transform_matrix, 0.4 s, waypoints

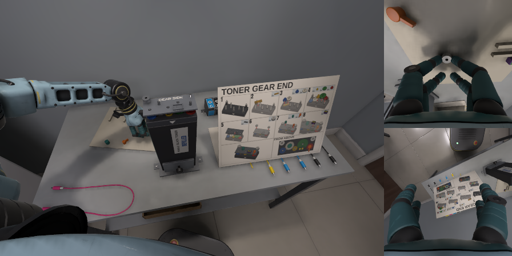R 362 -250 496, 0 0 -100, 0 100 0, 112, tips 19 -66 131, 19 66 131, -19 66 131, -19 -66 131. L 476 309 27, 2 -25 -97, 100 8 0, 14, tips 18 13 132, 19 -18 132, -19 -12 131, -19 12 131. Base. Camera 125 19 594, 59 15 -79, 25 -97 0
right matrix: -1.000 0.000 0.000 0.362 0.000 1.000 0.000 -0.250 0.000 0.000 -1.000 0.496; gripper: 0.112; thumb: 0.019 -0.066 0.131; index: 0.019 0.066 0.131; middle: -0.019 0.066 0.131; ring: -0.019 -0.066 0.131
left matrix: -0.077 0.997 0.019 0.476 0.964 0.079 -0.253 0.309 -0.254 -0.001 -0.967 0.027; gripper: 0.014; thumb: 0.018 0.013 0.132; index: 0.019 -0.018 0.132; middle: -0.019 -0.012 0.131; ring: -0.019 0.012 0.131
base: 0.000 0.000 0.000

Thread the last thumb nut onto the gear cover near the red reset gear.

right matrix: -1.000 0.000 0.000 0.362 0.000 1.000 0.000 -0.249 0.000 0.000 -1.000 0.496
left matrix: -0.076 0.997 0.021 0.477 0.964 0.078 -0.255 0.309 -0.256 0.001 -0.967 0.026; gripper: 0.013; thumb: 0.018 0.014 0.131; index: 0.019 -0.016 0.131; middle: -0.019 -0.006 0.131; ring: -0.019 0.006 0.131
